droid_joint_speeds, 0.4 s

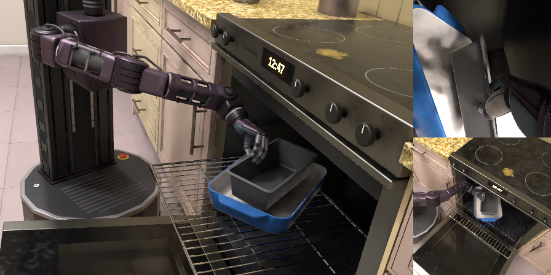R joints 88 -10 -108 55 -147 64 -127, 670 108 91, 46 -44 -77, 85 46 25, 0, tips 14 33 103, 17 44 105, 3 41 105, -10 40 102, -23 39 91. Torso joints 292. Camera 1269 -696 638, -63 64 -44, 68 73 8

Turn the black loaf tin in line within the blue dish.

[-0.24, 0.15, 0.13, 0.18, -0.47, -0.10, 0.00, 1.00, 0.000, 0.000, 0.000, 0.000, 0.000, 0.000, 0.000, 0.000, 0.000, 0.000, 0.000, 0.000, 0.000, 0.000, 0.000, 0.003]
